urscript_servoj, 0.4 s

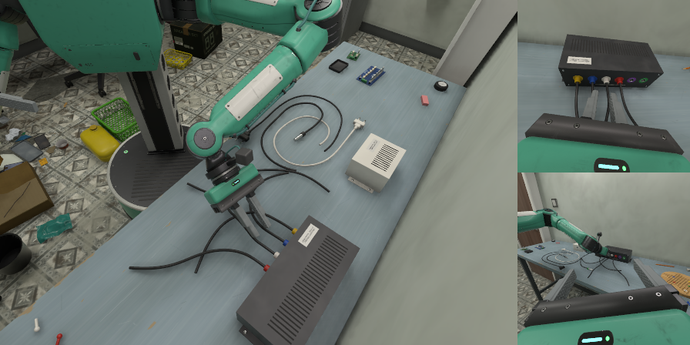R joints 35 26 -14 123 -94 61 -31, 540 -70 244, 30 95 -7, 94 -28 20, 110. L joints 102 50 -116 105 -143 78 105, 706 370 70, 67 47 -58, 57 -82 0, 22. Torso joints 503. Camera 963 318 602, -59 10 -80, 13 99 3
servoj([0.6038, 0.4485, -0.2485, 2.1444, -1.6426, 1.0712, -0.5461]) # right
rq_move(0) # right
servoj([1.7735, 0.8666, -2.0267, 1.8374, -2.5043, 1.3623, 1.8279]) # left
rq_move(204) # left
set_torso([0.503])

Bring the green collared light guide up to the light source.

servoj([0.5988, 0.4480, -0.2497, 2.1430, -1.6433, 1.0694, -0.5516]) # right
servoj([1.8211, 1.0428, -2.0722, 2.0433, -2.5666, 1.1667, 1.6653]) # left
set_torso([0.506])
